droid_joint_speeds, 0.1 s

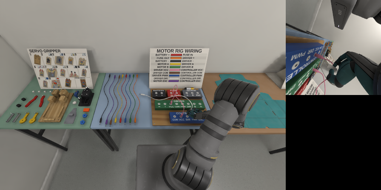R joints 30 40 -28 117 -113 -103 -53, 366 -116 116, 82 42 -39, -41 91 13, 0, tips 16 31 90, 15 50 91, 5 38 52. Torso joints 557. Base. Head 0 52. Camera 15 158 703, 62 0 -79, 0 -100 0

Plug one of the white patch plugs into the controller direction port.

[0.04, 0.12, 0.04, -0.02, 0.04, 0.07, -0.24, 1.00, 0.000, 0.000, 0.000, 0.000, 0.000, 0.000, 0.000, 0.000, 0.000, 0.000, 0.000, 0.000, 0.00, 0.00, 0.00]
